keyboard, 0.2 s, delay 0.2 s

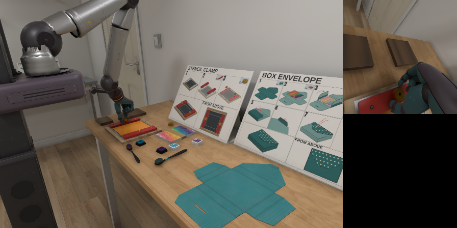R -272 380 1115, 0 100 0, 22 0 98, 22, tips 16 21 124, 15 73 125, 7 44 74, -10 40 66, -21 39 60. Base. Camera 419, -2 32 95, 100 8 0

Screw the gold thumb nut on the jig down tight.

> f2 s2 q18 x1
